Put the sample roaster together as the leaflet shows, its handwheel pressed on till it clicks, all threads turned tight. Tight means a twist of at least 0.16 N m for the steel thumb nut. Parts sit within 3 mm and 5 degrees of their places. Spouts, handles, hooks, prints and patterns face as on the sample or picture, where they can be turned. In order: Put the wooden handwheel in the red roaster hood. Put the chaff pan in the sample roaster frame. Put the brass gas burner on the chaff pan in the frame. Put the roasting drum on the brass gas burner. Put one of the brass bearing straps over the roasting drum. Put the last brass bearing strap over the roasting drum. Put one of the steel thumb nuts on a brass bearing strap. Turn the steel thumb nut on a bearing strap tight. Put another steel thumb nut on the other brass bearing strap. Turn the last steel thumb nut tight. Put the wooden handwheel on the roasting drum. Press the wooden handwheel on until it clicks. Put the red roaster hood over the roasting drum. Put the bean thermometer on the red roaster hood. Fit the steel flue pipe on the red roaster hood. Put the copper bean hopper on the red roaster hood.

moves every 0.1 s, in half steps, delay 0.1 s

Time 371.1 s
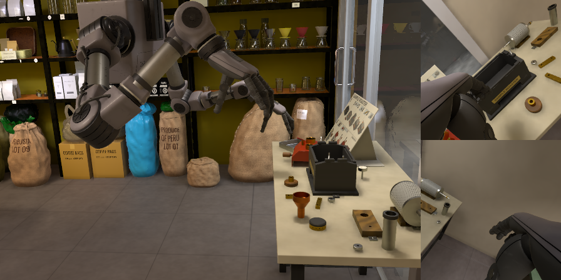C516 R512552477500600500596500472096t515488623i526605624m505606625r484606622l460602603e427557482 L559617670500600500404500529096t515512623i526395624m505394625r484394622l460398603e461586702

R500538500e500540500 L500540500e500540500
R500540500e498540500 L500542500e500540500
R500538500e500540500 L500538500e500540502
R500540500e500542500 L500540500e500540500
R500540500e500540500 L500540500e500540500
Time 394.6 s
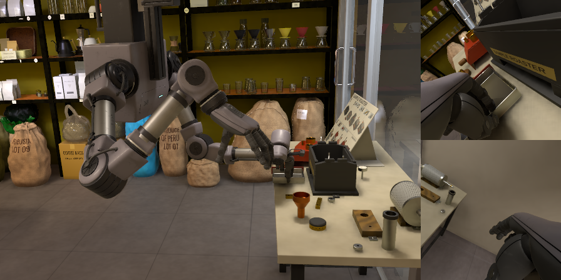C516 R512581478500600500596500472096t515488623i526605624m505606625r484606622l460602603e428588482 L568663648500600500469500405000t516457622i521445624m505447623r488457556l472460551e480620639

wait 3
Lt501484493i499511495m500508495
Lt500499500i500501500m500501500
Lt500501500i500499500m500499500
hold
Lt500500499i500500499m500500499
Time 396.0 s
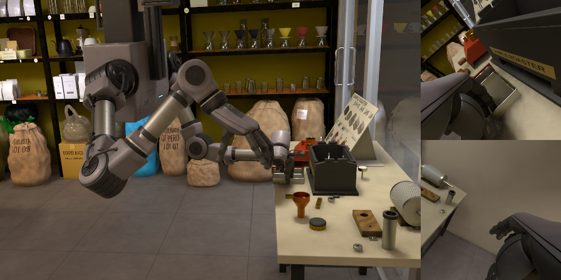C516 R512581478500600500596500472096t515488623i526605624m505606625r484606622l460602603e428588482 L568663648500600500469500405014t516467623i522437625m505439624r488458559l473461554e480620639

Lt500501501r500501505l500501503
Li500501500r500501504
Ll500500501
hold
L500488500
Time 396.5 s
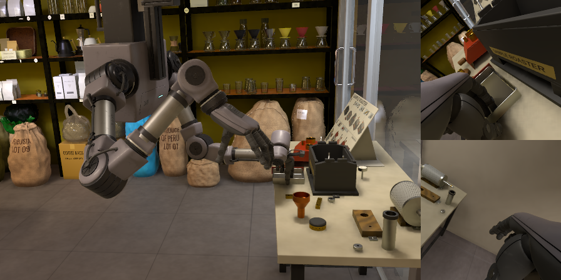C516 R512581478500600500596500472096t515488623i526605624m505606625r484606622l460602603e428588482 L568663648500600500469500405018t515470625i522437625m505437625r489460566l473462559e480620639

L500468502500502500500
L502452502500508500500
L502448504500514500500
L500460506500512500500
L500482504500506500500
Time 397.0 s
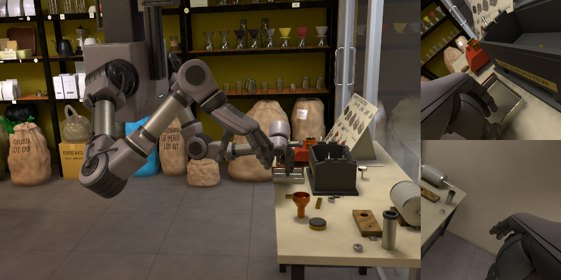C516 R512581478500600500596500472096t515488623i526605624m505606625r484606622l460602603e428588482 L569653649500600500462500407018t515470625i522437625m505437625r489460566l473462559e480620639

hold
hold
Lt500501500i500498501
Lt499510502i501487503m500493502r500501505l500501501
Lt499525502i502476503m500479503r500500525l501503515
Lt500535499i503466499m500471502r499473550l499490539
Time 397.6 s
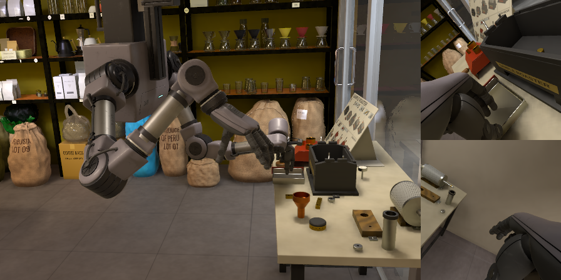C516 R512581478500600500596500472096t515488623i526605624m505606625r484606622l460602603e428588482 L569652649500600500461500408029t515475626i523429628m505433626r489461569l473463560e480621639

Lt501532497i503472497m500470500r496446550l492457547
Lt501520496i502482496m500477498r495437529l487437528
Lm500486497r497464507l490451507
Lm500493498r498482498l494474494
Lr499492498l498491496
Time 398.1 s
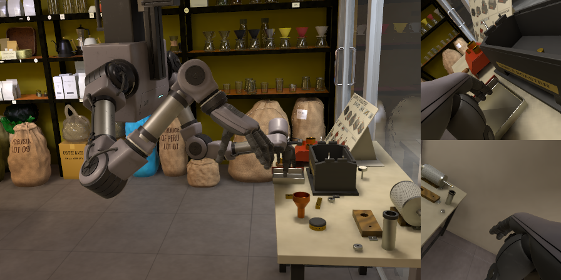C516 R512581478500600500596500472096t515488623i526605624m505606625r484606622l460602603e428588482 L569652649500600500461500408096t515511623i526395624m505395626r485401623l462405607e480621639

Ll499495497
hold
hold
L498498506500514500500t500493502i499505501m500502500r500502500l501503501
L495498512500530500500t500489502i499509501m500505500r501506500l501506503
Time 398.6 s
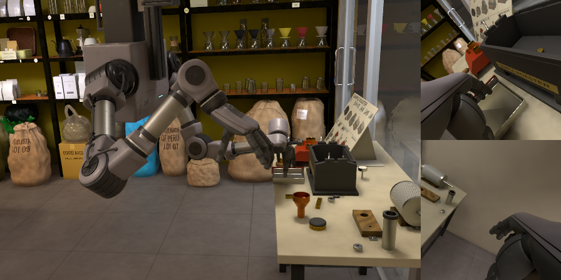C516 R512581477500600500596500472096t515488623i526605624m505606625r484606622l460602603e428588482 L569652649500600500460500408096t515512623i526395624m505394625r484394621l461401605e480621639

L491500520500546500500t500487501i499511501m500508500r501509500l502508503
L489500526500558500500t500488500i499510500m500510500r501510500l502507502
L487498527500564500500t500490500i499510500m500511500r501510500l502508501
L487498527500564500500t500490500i499510500m500511500r501511500l501507501
L489498528500564500500i499511500m500511500r501511500l501506500
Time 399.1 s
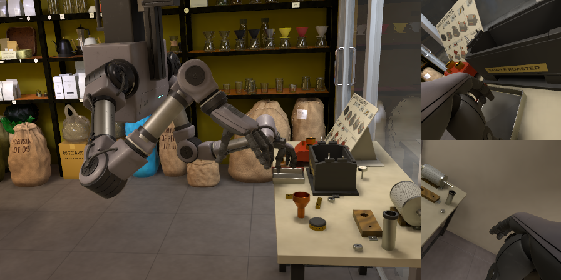C516 R512581478500600500596500472096t515488623i526605624m505606625r484606622l460602603e428588482 L566651655500600500421500438069t515494625i524412626m505407625r485408621l464415609e470626648

L489498528500566500500t500495500i499510500m500511500r501511500l501505500
L489498528500564500500t500496500i500504500m500510500r500505500l501504500
L489498528500566500500i500503500m500505500r500505500
L489498528498566500500t499497500m500504500r500504500
L491500528498566500500t500499500i500502500m500501500l500501500
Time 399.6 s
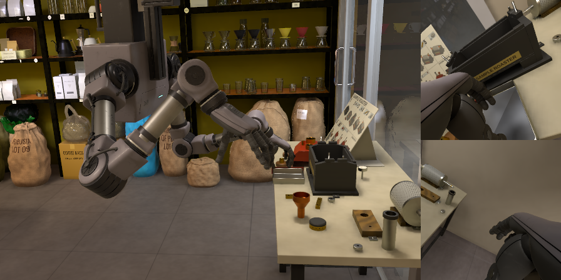C516 R512581477500600500596500472096t515488623i526605624m505606625r484606622l460602603e428588482 L563651663500600500400500496049t516486625i523422626m505421625r486420622l465421609e463628672

L497500528500564500500t500490499i500506499m500503499
L505498526500566500500t500498500i500500499m500501500
L511498525498564502500i500499500
L515500525498564502500
L519498525498566500500t500502500m500499500
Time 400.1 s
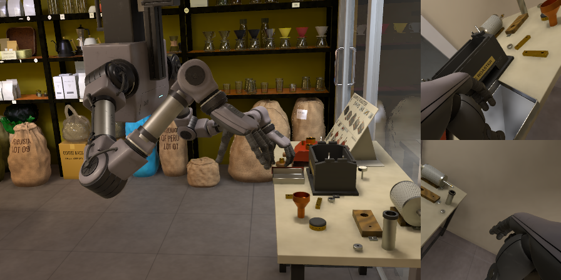C516 R512581478500600500596500472096t515488623i526605624m505606625r484606622l460602603e428588482 L563651669500600500417500555044t515482624i523424625m505423625r486422622l465422609e466617703

L521498525498566500500
L521498525500564502500
L521498525500564500500
L521498525500566500500
L521498525500566500500
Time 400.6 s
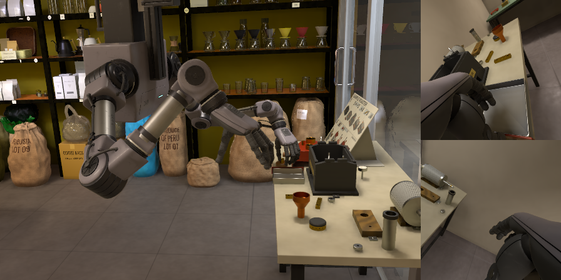C516 R512581477500600500596500472096t515488623i526605624m505606625r484606622l460602603e428588482 L569650676500600500464500593046t515484624i523423625m505422625r486422622l465422609e481607710

L519498521500564500500
L517498517500558500500
L513498515502546500500
L510500510502532500500
L504502506502516500500
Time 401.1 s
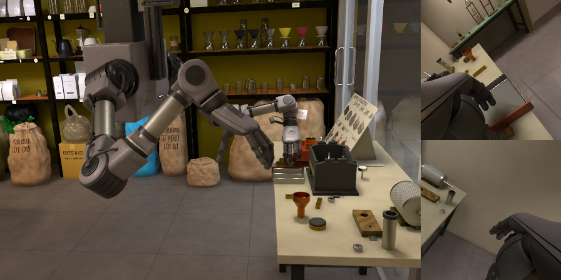C516 R512581478500600500596500472096t515488623i526605624m505606625r484606622l460602603e428589482 L573650681500600499516501599046t515484624i523423625m505422625r486422622l465422609e499602699

hold
hold
hold
L500518498
L500536498500498500500
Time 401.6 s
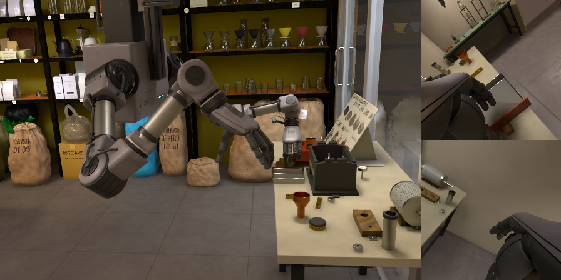C516 R512581478500600500596500472096t515488623i526605624m505606625r484606622l460602603e428588482 L573650681500600500520500598046t515484624i523423625m505422625r486422622l465422609e502601697

L500546498
L500544500
L500536502
L500526500
L500514500
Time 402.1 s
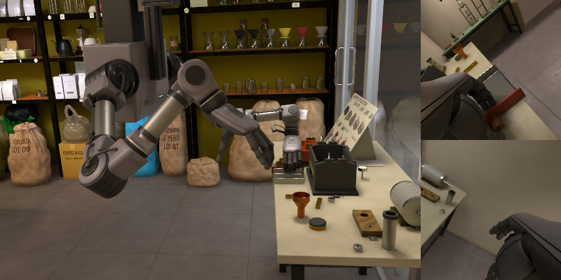C516 R512581477500600500596500472096t515488623i526605624m505606625r484606622l460602603e428588482 L573661681500600500519500598046t515484624i523423625m505422625r486422622l465422609e503603693

hold
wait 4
L500500502
hold
hold
hold
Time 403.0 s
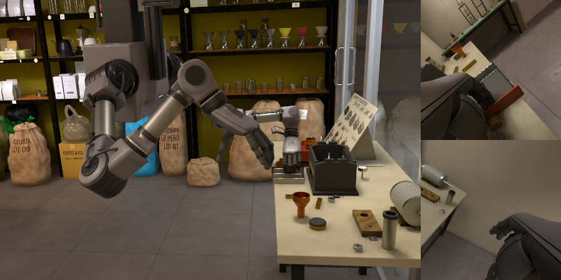C516 R512581478500600500596500472096t515488623i526605624m505606625r484606622l460602603e428588482 L573662681500600500519500598046t515484624i523423625m505422625r486422622l465422609e503603692

Lt500496500i500503500m500503500r500503500l501503500
Lt500495500i500505500m500505500r500505500l501505500
Lt500495500m500505500
Lt500495500i500505500m500505500r500505500l501505500
Lt500496500i500505500m500505500r500505500l501505500
Lt500496500i500505500m500505500r500505500l501505500
Lt500496500i500505500m500505500r500505500l501505500
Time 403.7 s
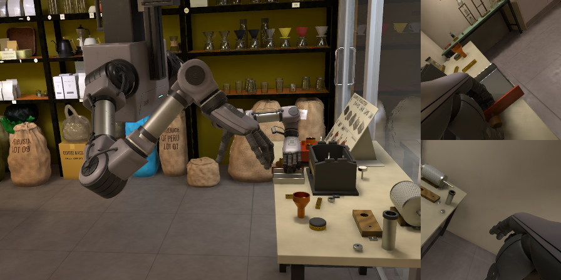C516 R512581478500600500596500472096t515488623i526605624m505606625r484606622l460602603e428588482 L573662681500600500519500598032t515477625i523430625m505429625r487429622l467429609e503603692

Lt500495500i500505500m500505500r500505500l501505500
Lt500501500i500500499m500505500r500505500l501505500
Lt501491498i500505499m500502499r500505500l501504500
Lt503472491i499513496m500505497r500503499
Lt505457481i498521493m500509496r500505498
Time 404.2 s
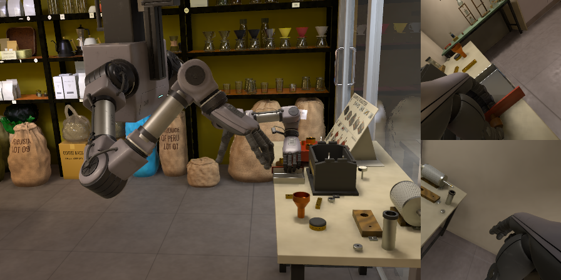C516 R512581478500600500596500472096t515488623i526605624m505606625r484606622l460602603e428588482 L573662681500600500519500598027t515476625i522434625m505435626r488436622l469437609e503603692

Lt505455478i498523491m500511495r500506498
Li498525490m500512495l500501500
Lm500513495
hold
Ll500501500
L500492500
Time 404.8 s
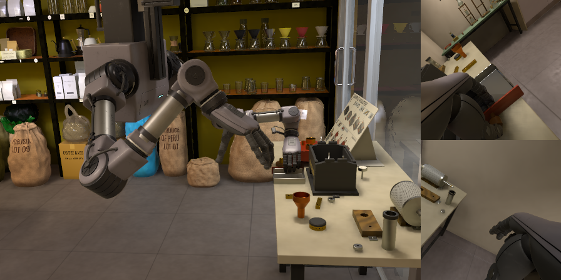C516 R512581478500600500596500472096t515488623i526605624m505606625r484606622l460602603e428588482 L573662681500600500519500598023t515473624i522434625m505434625r488435622l469438609e503603692

L500478500
L496462498500498500500l500503499
L488450495500494500500
L467460486500484502500
L435482471500470502500
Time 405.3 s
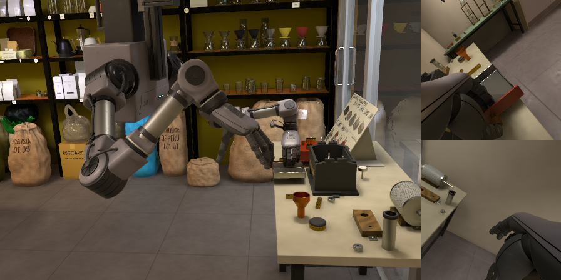C516 R512581477500600500596500472096t515488623i526605624m505606625r484606622l460602603e428588482 L571653680501600501515499599023t515473624i522434625m505434625r488436622l469440609e500603697

L422498460498460500500
L428502457496452500500
L452500460496444500500
L476498465498438500500i498526490r501507497l500501500
L489500469498436500500
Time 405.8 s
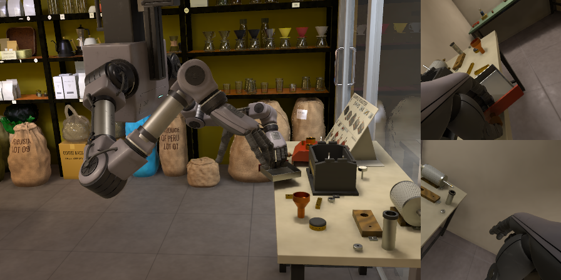C516 R512581478500600500596500472096t515488623i526605624m505606625r484606622l460602603e428588482 L555652670500600501472499596023t515473624i522434625m505434625r488436622l469440609e475607714

L493502470498434500500
L495506470498436498500
L497508468498434498500
L501510468500434500500
L503512468500434500500
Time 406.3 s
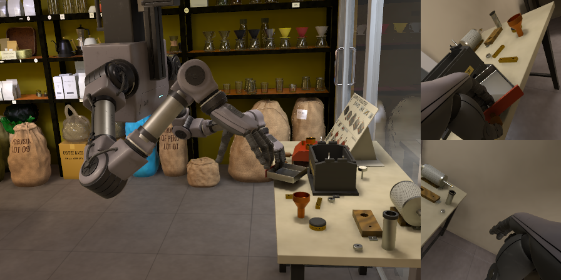C516 R512581478500600500596500472096t515488623i526605624m505606625r484606622l460602603e428588482 L553654662500600500422500562023t515472624i522434625m505434625r488436621l469439609e460616705

L503514468500436500500
L503514468502440500500
L503514472502448500500
L503510478502460500500
L501506488502474500500
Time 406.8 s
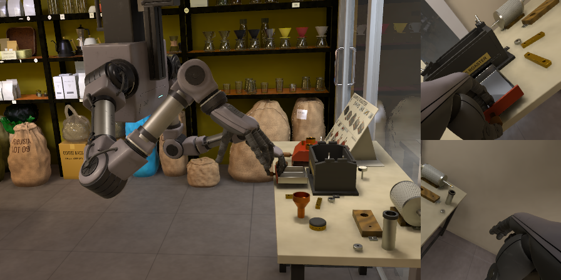C516 R512581477500600500596500472096t515488623i526605624m505606625r484606622l460602603e428589482 L554657654500600499401500512023t515472624i522434625m505434625r488436621l469439609e453628673

hold
hold
hold
L502502500
L506504498500502498500
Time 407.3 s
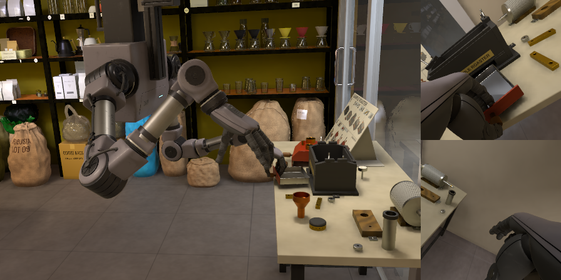C516 R512581478500600500596500472096t515488623i526605624m505606625r484606622l460602603e428588482 L554658653500600500400500505023t515472624i522434625m505434625r488436621l469439609e452629666

L510506500500504496500
L510506500500504498500
L510504500500504498500
L510502498
L510502498
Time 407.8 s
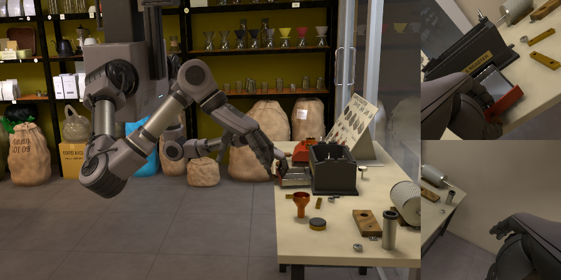C516 R512581478500600500596500472096t515488623i526605624m505606625r484606622l460602603e428588482 L557659653502600500400502508023t515472624i522434625m505434625r488436621l469439609e454629667

L512500499
L510498496
L508498492
L506500490
L506500492
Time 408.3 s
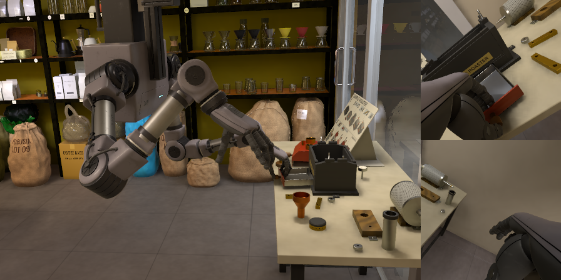C516 R512581478500600500596500472096t515488623i526605624m505606625r484606622l460602603e428588482 L559659652502600500400502508023t515472624i522434625m505434625r488436621l469439609e456629666

L508500496
L510500500500502500500
L512500503500506500500
L512498507500506500500
L510498506500506500500
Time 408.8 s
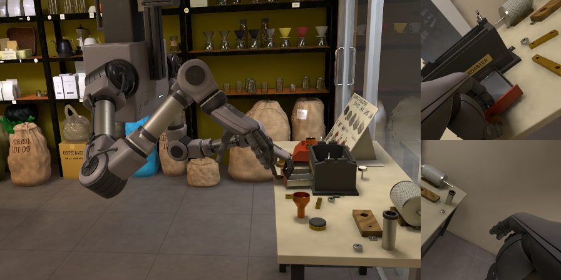C516 R512581478500600500596500472096t515488623i526605624m505606625r484606622l460602603e428588482 L562659652502600500401502510023t516472624i522433626m505434625r488436621l469440609e458629666

L506500504500506500500
L504500502
Lt504458479i498527489r500506498l499501500
hold
hold
L512500507500506500500
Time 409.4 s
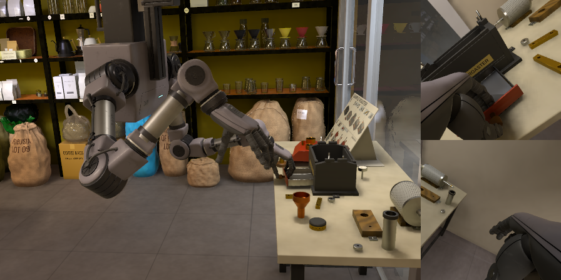C516 R512581478500600500596500472096t515488623i526605624m505606625r484606622l460602603e428588482 L563659653502600500401502513023t516472624i522433625m505434625r488436621l469440609e460628668

L526500511500512500500
L534498512500510500500
L536498506500508500500
L534500500
L534500498
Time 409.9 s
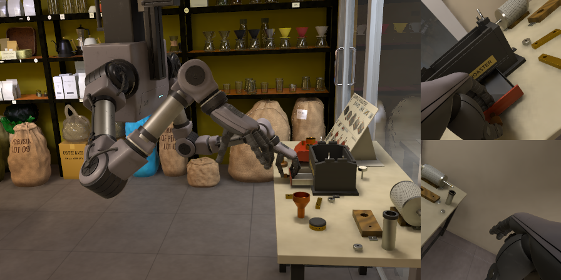C516 R512581478500600500596500472096t515488623i526605624m505606625r484606622l460602603e428588482 L570659655501600500402501520023t515472624i522434625m505434625r488436621l469440609e467627672

L532500497
L528500495
L516500497
hold
hold
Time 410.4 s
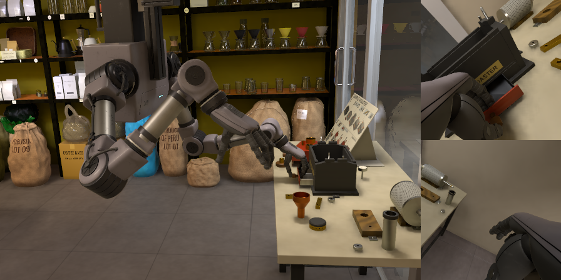C516 R512581478500600500596500472096t515488623i526605624m505606625r484606622l460602603e428588482 L577659654501600500402501521023t515472624i522434625m505434625r488436621l469440609e474625670

hold
hold
L502500500t502467487i498521493m500510497r500505499l499501500
Lt500488497i499507498m500503499r500502500
L502500500t500501500i500499500m500499500r500499500l500499500
hold
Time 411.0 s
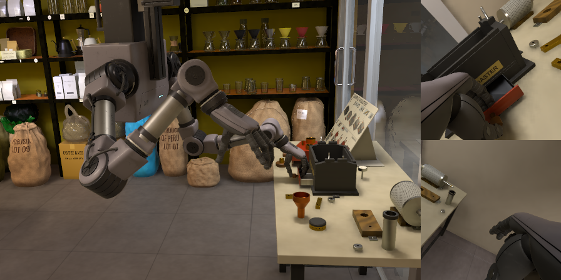C516 R512581478500600500596500472096t515488623i526605624m505606625r484606622l460602603e428588482 L578659654501600500402502521024t515473624i522433626m505434625r488435622l469439609e474625670

Li500499500m500499500r500499500l500499500
Lt500500499i500499500m500499500r500499500l500498500
Lt500502500i500497500m500497500r500497500l499497500
Lt500506500i501493500m500493500r499494500l498492500
Lt500507500i501493500m500492500r499492500l498490500
